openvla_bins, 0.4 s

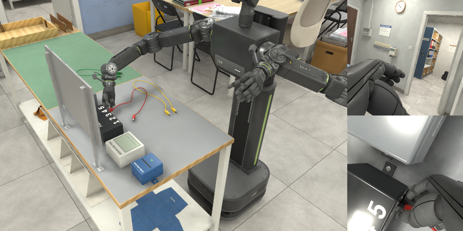R -324 -32 1495, 24 81 -53, -33 58 74, 8, tips 14 39 104, 17 58 106, 4 62 105, -8 32 49, -18 31 46. L 194 -82 974, -86 50 9, -8 -31 95, 81, tips 13 10 103, 18 -89 104, 3 -89 105, -11 -90 102, -24 -88 86. Base. Camera 912, 1 -80 -60

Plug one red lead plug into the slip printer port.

129 128 128 128 128 128 0 127 128 129 128 128 128 127 126 128 128 128 128 128 128 128 128 128 128 128 128 128 255 128 128 128 128 128 128 128 128 128 128 128 128 128 128 128 128 128 128
